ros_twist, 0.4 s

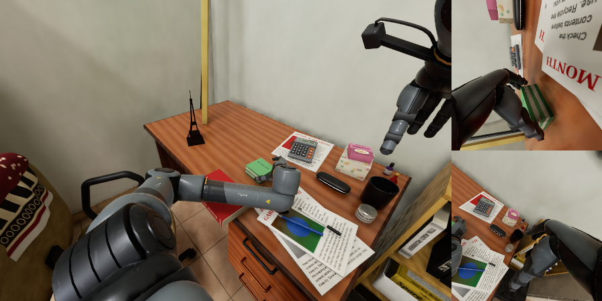R 526 90 375, 0 0 -100, 100 0 0, 96, tips 17 -13 122, 29 106 124, 6 107 125, -18 107 121. L 589 387 41, 3 78 -62, -100 4 0, 96, tips 17 13 122, 29 -106 123, 6 -107 124, -18 -107 121. Camera 106 68 542, 52 63 -58, 77 -63 0

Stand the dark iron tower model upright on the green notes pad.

right_twist: {linear: {x: 0.000, y: 0.000, z: 0.000}, angular: {x: 0.00, y: 0.00, z: 0.00}}
right_gripper: {position: 0.096}
right_thumb: {thumb_x: 0.000, thumb_y: 0.000, thumb_z: 0.000}
right_index: {index_x: 0.000, index_y: 0.000, index_z: 0.000}
right_middle: {middle_x: 0.000, middle_y: 0.000, middle_z: 0.000}
right_ring: {ring_x: 0.000, ring_y: 0.000, ring_z: 0.000}
left_twist: {linear: {x: 0.000, y: -0.014, z: 0.109}, angular: {x: 0.00, y: 0.00, z: 0.00}}
left_gripper: {position: 0.096}
left_thumb: {thumb_x: 0.000, thumb_y: 0.000, thumb_z: 0.000}
left_index: {index_x: 0.000, index_y: 0.000, index_z: 0.000}
left_middle: {middle_x: 0.000, middle_y: 0.000, middle_z: 0.000}
left_ring: {ring_x: 0.000, ring_y: 0.000, ring_z: 0.000}
